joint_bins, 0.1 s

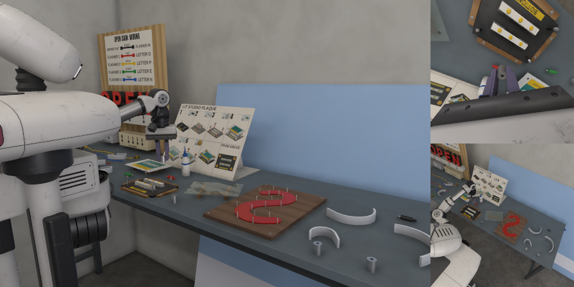R joints -76 107 71 88 76 106 120, 700 257 99, 5 3 -100, -68 73 -1, 18. Torso joints 419. Base. Camera -92 -704 406, 73 65 -21, 66 -75 -2

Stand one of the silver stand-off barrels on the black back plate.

124 128 128 130 129 127 125 0 128 128 128 128
